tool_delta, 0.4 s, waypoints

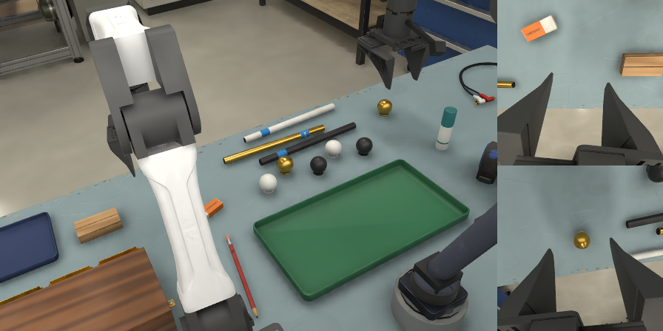R 300 499 875, -3 100 3, -89 -1 -45, 72. L -206 495 618, 3 100 0, -97 3 -24, 66. Camera 614, -4 63 77, 100 7 0

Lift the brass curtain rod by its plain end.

R492500508502493507497 L476466504503496529494
